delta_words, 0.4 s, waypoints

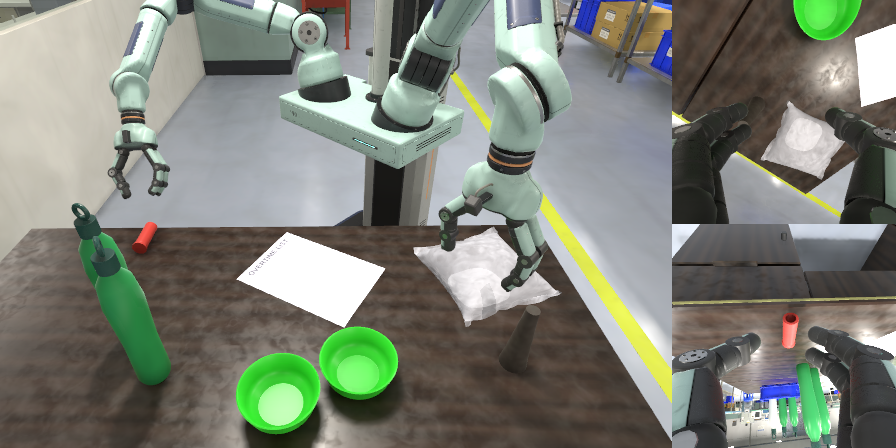R -538 612 976, 10 80 -59, 99 -12 -1, 58, tips 0 -41 177, 15 39 178, -15 39 178. L 240 469 526, 0 100 0, -71 0 71, 97, tips 0 64 177, 15 -55 178, -15 -55 178. Camera 715, -1 60 80, 100 1 0

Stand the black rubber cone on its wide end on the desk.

R right 0 close 1t500500500i500500500m500500500 L right 82 down 25 near 25 tipaway 0 close 28t500486500i500514500m500514500
